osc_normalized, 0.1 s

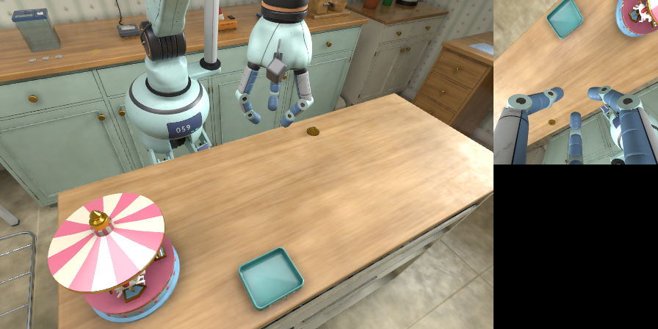R 563 -43 293, 1 -1 -100, -96 -28 0, 41, tips 0 -29 147, 25 14 147, -25 14 147. Base. Camera 839 -304 548, -55 43 -71, 58 81 3

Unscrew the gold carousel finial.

[0.000, 0.000, 0.000, 0.000, 0.000, 0.000, 0.41, 0.000, 0.000, 0.000, 0.000, 0.000, 0.000, 0.000, 0.000, 0.000, 0.007, -0.110, -0.020]
